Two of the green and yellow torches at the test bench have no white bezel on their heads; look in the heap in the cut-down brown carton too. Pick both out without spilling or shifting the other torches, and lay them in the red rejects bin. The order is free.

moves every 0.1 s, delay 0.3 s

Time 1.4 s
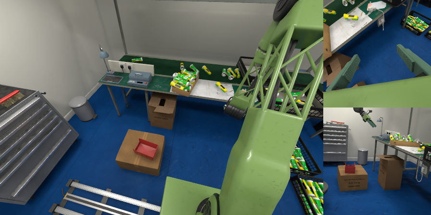C546 R631658399549566557575501434104e598501358

hold
B500497501
B500489503
B500478507
B500467510
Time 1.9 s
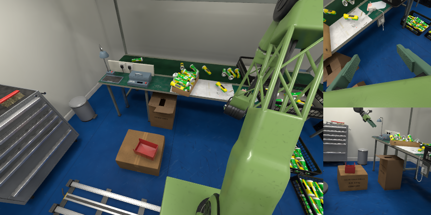C546 R631658399549566557575501434104e598501358

B500458513
B499451516
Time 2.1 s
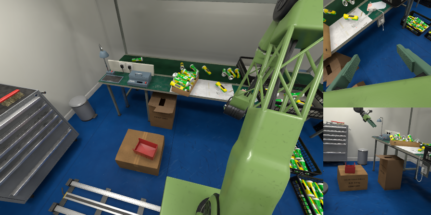C546 R631658399549566557575501434104e598501358

B498445517
B498441518
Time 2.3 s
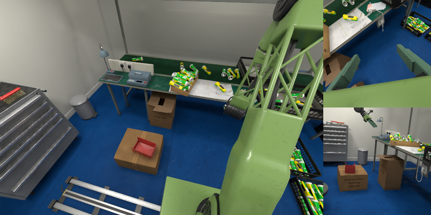C546 R631658399549566557575501434104e597501358

B497439519
B495439519
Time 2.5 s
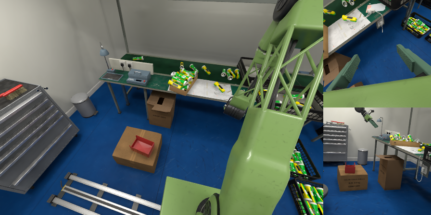C546 R631658399549566557575501434104e596501358

B495442519
B495446517
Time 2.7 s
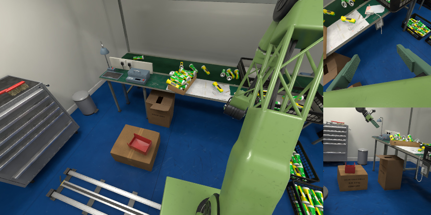C546 R631658398549566557575501434104e596501358

B494452515
B495460513
